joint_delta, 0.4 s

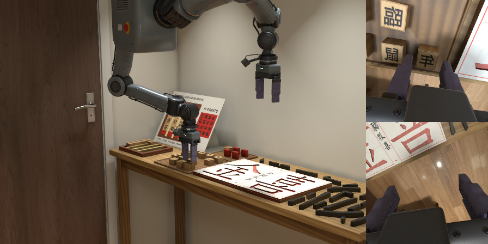R joints -32 107 16 130 -68 0 137, 325 -399 382, 0 0 -100, 0 -100 0, 94. L joints -12 17 -44 99 -17 -78 79, 216 61 59, 0 0 -100, 26 -96 0, 44. Torso joints 717. Base. Camera -797 -2146 692, 40 90 -19, 91 -41 -2

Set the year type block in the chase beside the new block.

L506500493483508514502500 B500500500
